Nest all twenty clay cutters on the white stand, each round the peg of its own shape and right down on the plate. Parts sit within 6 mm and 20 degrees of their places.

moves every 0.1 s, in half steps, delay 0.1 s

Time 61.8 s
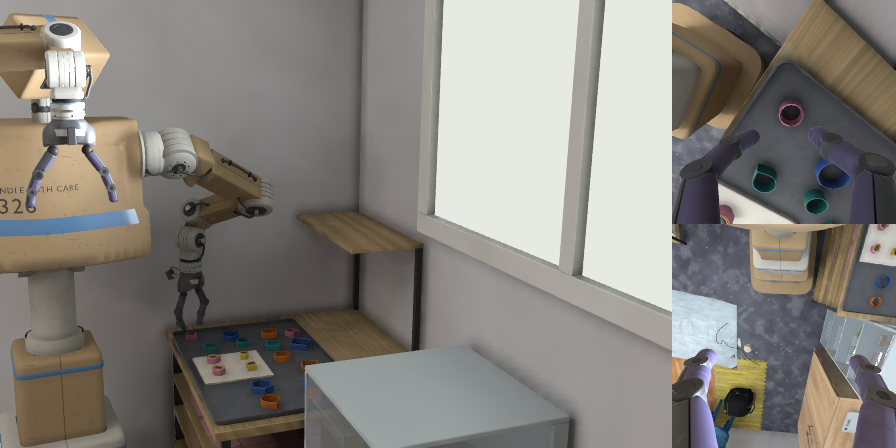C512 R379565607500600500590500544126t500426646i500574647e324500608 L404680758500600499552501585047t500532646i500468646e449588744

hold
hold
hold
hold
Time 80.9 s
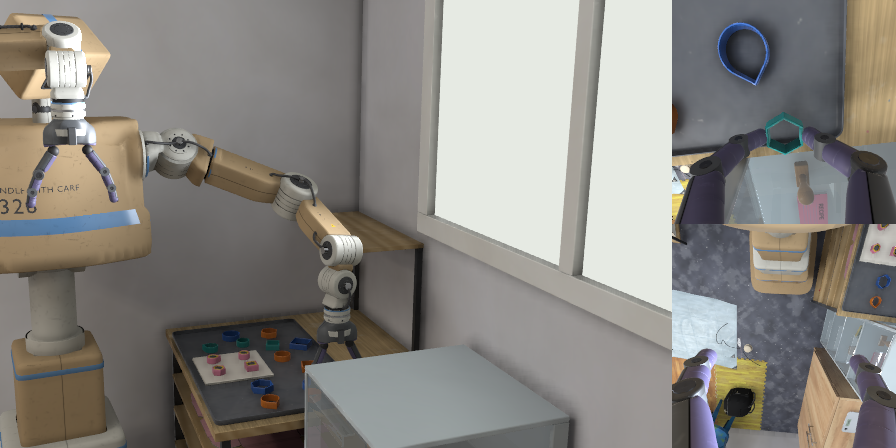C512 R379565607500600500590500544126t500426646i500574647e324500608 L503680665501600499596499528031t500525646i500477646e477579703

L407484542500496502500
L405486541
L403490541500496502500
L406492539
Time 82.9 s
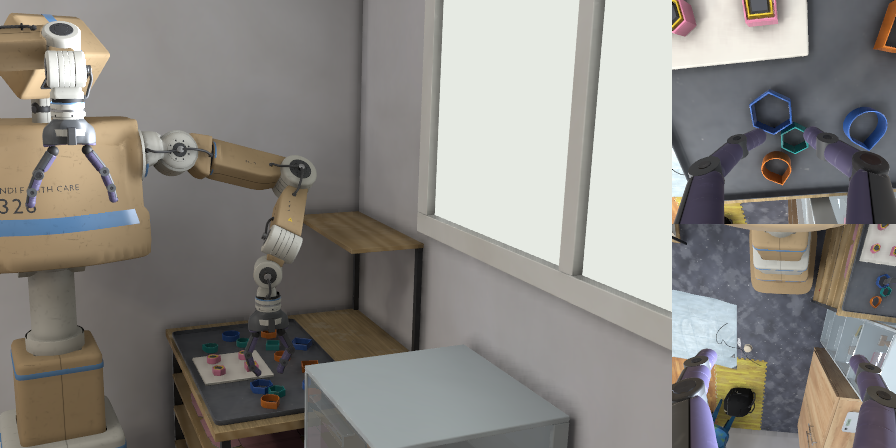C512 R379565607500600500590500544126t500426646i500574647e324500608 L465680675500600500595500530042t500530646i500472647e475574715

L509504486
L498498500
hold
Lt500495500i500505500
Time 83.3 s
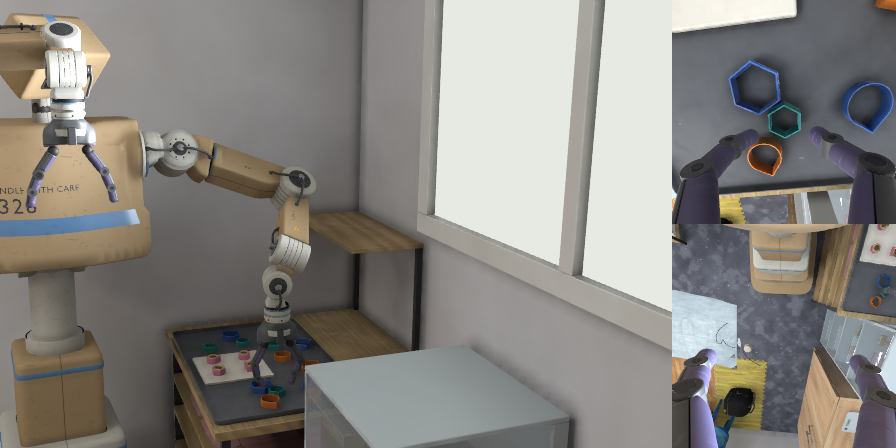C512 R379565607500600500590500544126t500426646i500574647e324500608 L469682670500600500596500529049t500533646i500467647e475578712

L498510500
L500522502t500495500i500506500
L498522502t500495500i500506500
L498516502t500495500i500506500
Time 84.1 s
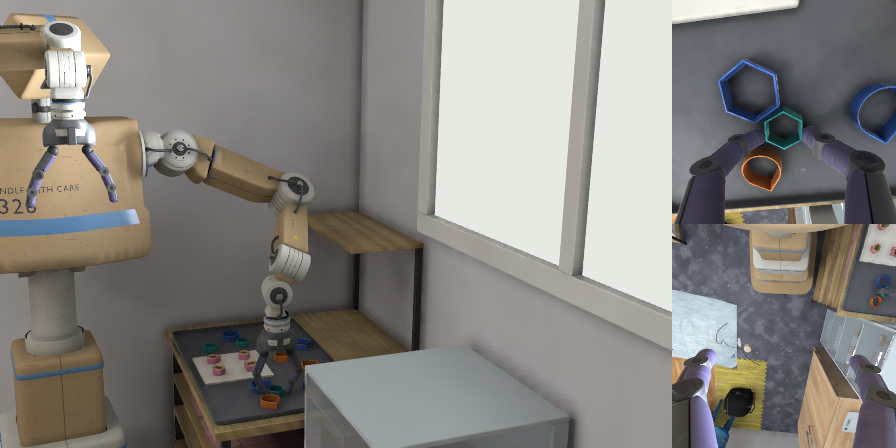C512 R379565607500600500590500544126t500426646i500574647e324500608 L469688670500600500596500529032t500524646i500476647e474582711

Lt500491497i500514495
L498496502t500491497
L498480502t500490497
L496462501
L488452508
L476450515
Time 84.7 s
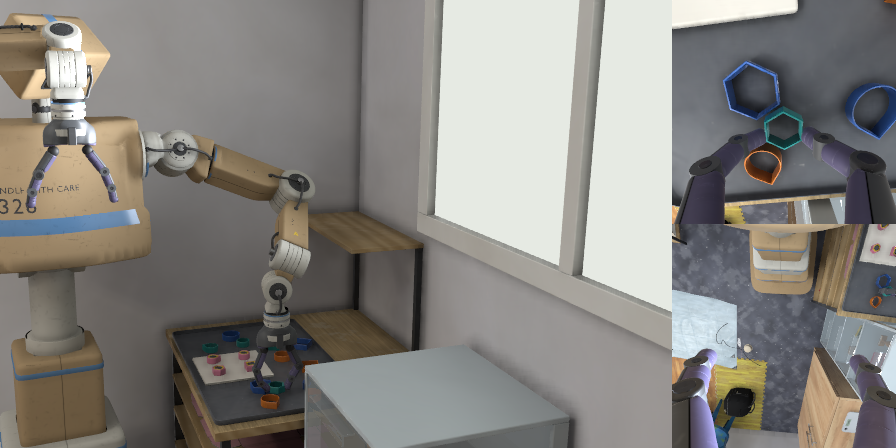C512 R379565607500600500590500544126t500426646i500574647e324500608 L469684670500600500596500529031t500524646i500477646e475579712

L453460531500498500500
L431474545500496500500
L422484551500496500500
L421490553500496502500
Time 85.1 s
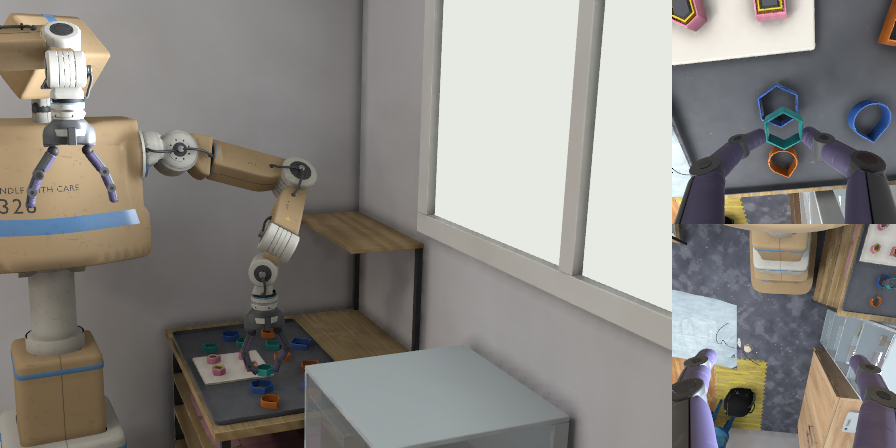C512 R379565607500600500590500544126t500426646i500574647e324500608 L460676676501600500595499530031t500524646i500477646e475573716

L421498553500496502500
L422502551500496500500
L427508548500496500500
L431514545500496502500
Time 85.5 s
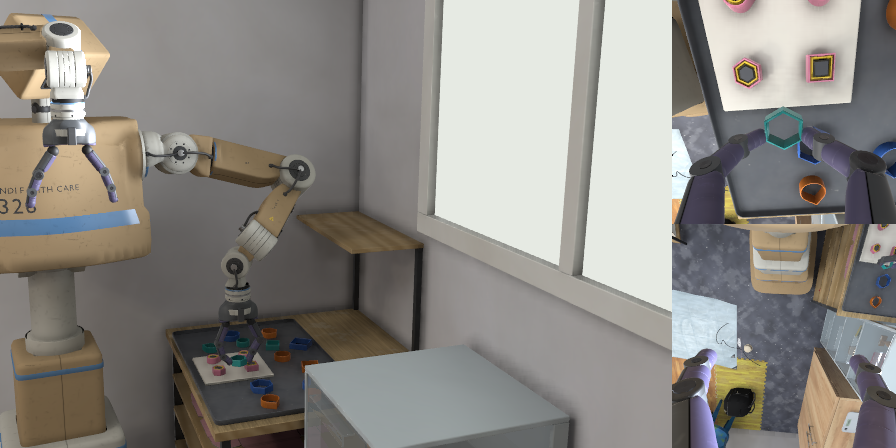C512 R379565607500600500590500544126t500426646i500574647e324500608 L443676687501600500594499533031t500524646i500477646e474572720

L450516532
L467518522500498500500
L483512511
hold
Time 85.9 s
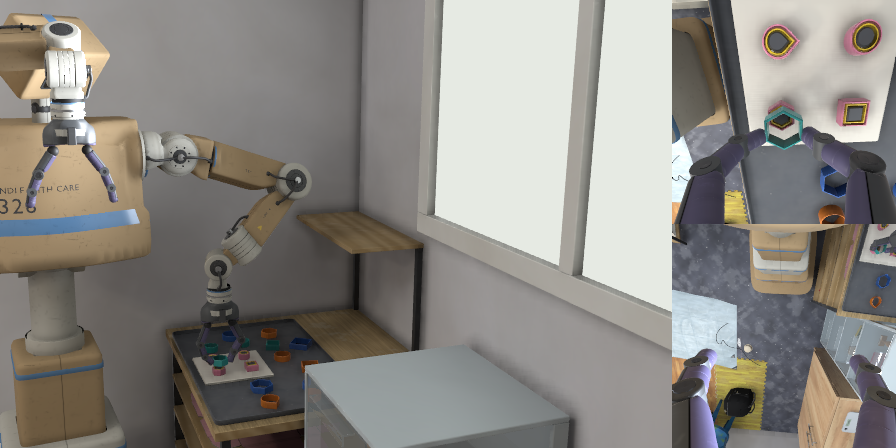C512 R379565607500600500590500544126t500426646i500574647e324500608 L432680694500600500594500535031t500524646i500477646e472576723

hold
hold
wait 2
L498498498
hold
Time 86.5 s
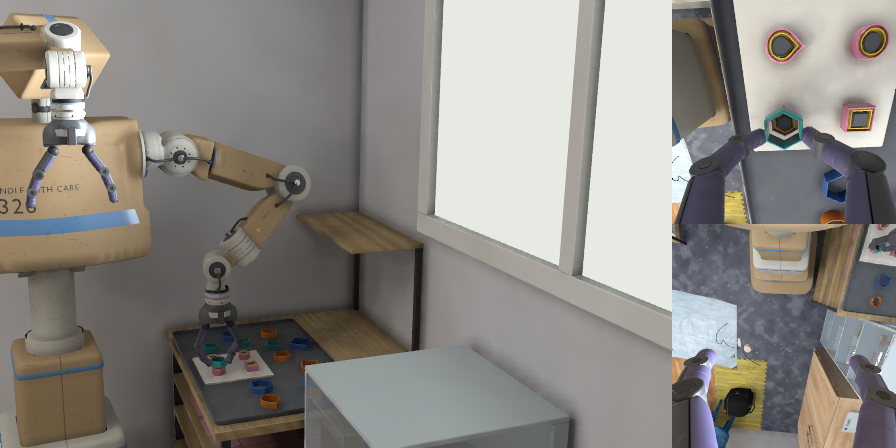C512 R379565607500600500590500544126t500426646i500574647e324500608 L432681695500600500593500536031t500524646i500477646e471577723

hold
hold
L498498502
L500500502500498500500
L500504502
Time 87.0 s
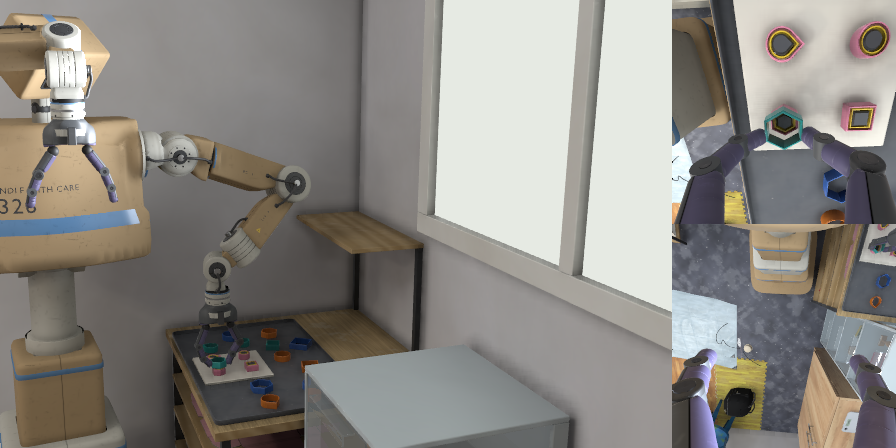C512 R379565607500600500590500544126t500426646i500574647e324500608 L432681694500600500593500536031t500524646i500477646e471577723

L498506502500498500500
L496506501
L498508502
L498508502
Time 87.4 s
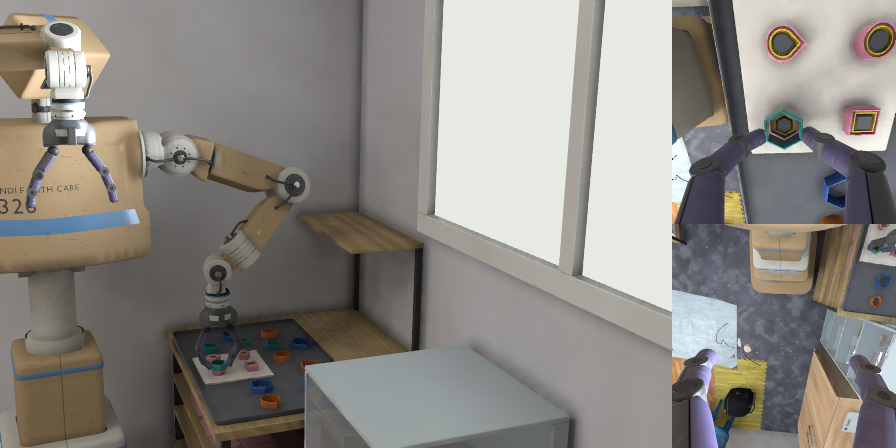C512 R379565607500600500590500544126t500426646i500574647e324500608 L432683694500600500593500537031t500524646i500477646e471578723

L498508500
L498508500
L498506500
L498504502
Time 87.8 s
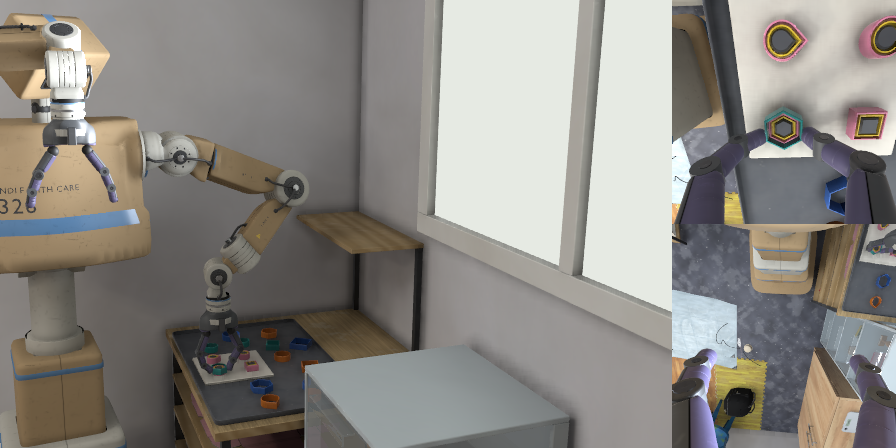C512 R379565607500600500590500544126t500426646i500574647e324500608 L432685694500600500593500537031t500524646i500477646e470580723

L498502502
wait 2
Lt500493498i500511497
Lt500497499i500504499
Lt500501500i500499500
Lt500503500i500497500
L498496502t500505500i500495500
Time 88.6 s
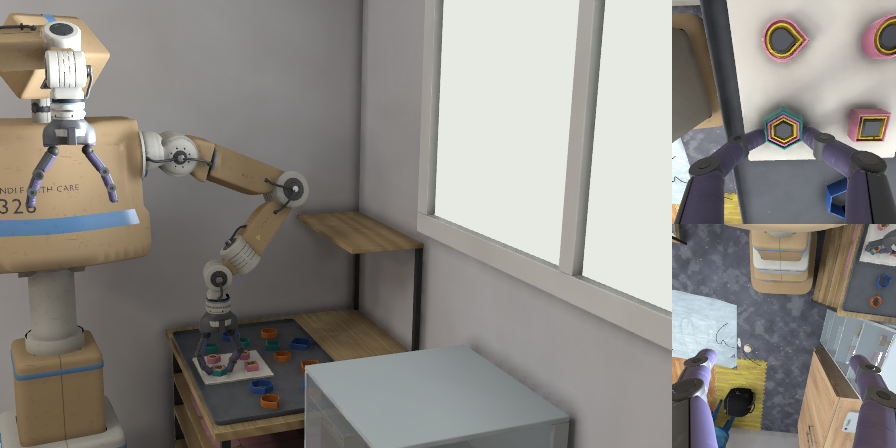C512 R379565607500600500590500544126t500426646i500574647e324500608 L432686694500600500593500537033t500525646i500476647e470580723

L498492502t500511500i500489500
L498480502t500508500i500491500
L498468502i500494500
L499462512500498500500
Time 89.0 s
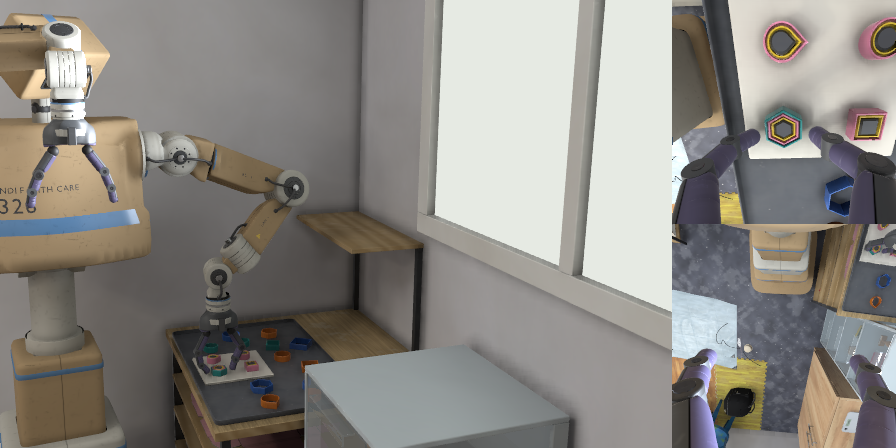C512 R379565607500600500590500544126t500426646i500574647e324500608 L432684695500600500593500537051t500534646i500467647e471579723

L502464529500494500500
L505472556500488500500
L507480581500484500500
L512486590498482500500
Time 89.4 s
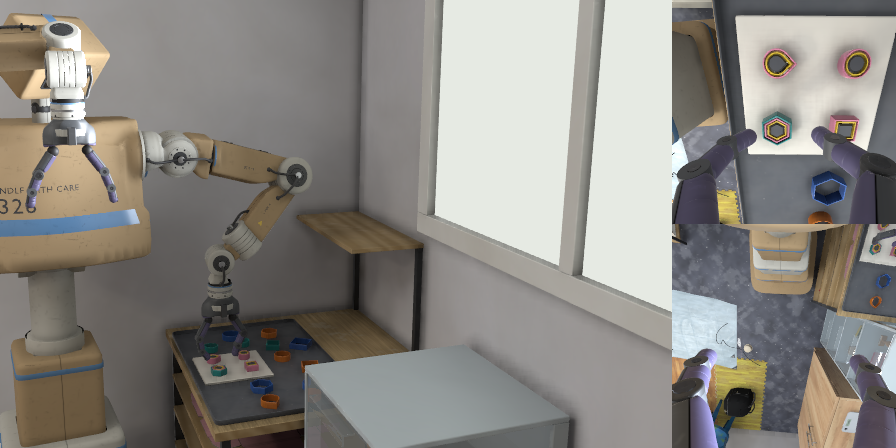C512 R379565607500600500590500544126t500426646i500574647e324500608 L433677701500600501591500542053t500535646i500465647e472570725

L513488593498482498500
L514494591498482498500
L514498591498482500500
L513504593498480500500
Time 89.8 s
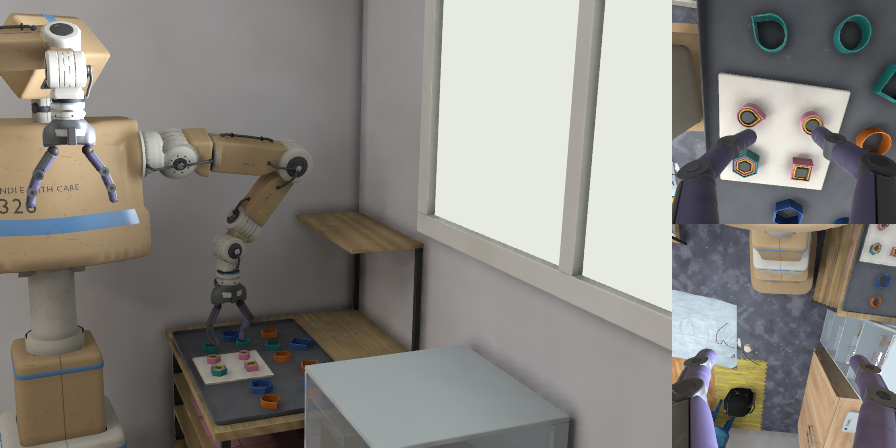C512 R379565607500600500590500544126t500426646i500574647e324500608 L436676721500600501585500553053t500535646i500465647e473562727

L511508592500480498500
L509514584500484498500
L507518575500486500500
L505522556500488500500
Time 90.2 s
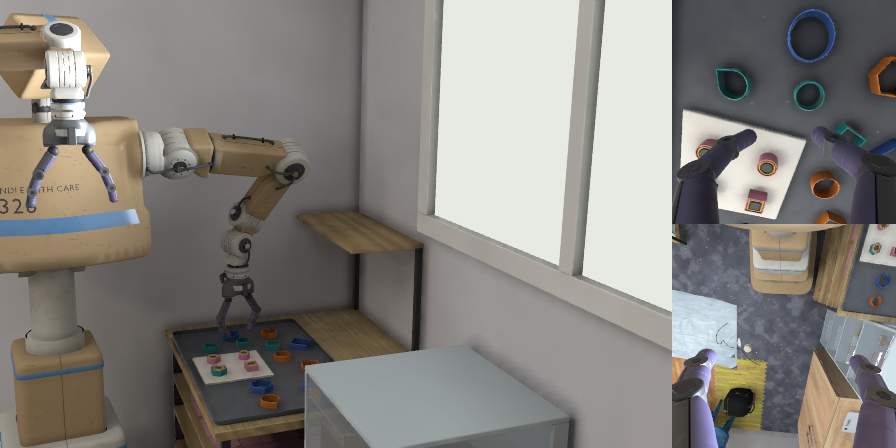C512 R379565607500600500590500544126t500426646i500574647e324500608 L439678740500600500576500565053t500535646i500465647e471563730

L501522533500492498500
L499512516
hold
hold
